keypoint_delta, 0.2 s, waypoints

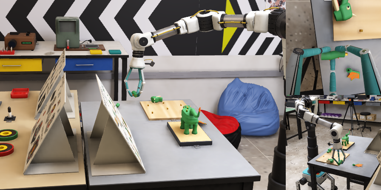R -18 661 2168, -2 99 -13, -37 -13 -92, 20, tips 0 -15 198, 12 5 198, -20 9 200. Base. Camera 709, 1 29 96, 100 -3 0

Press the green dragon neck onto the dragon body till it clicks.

R490503496486499480515501504t500503499i495500498m511494497 B500500500
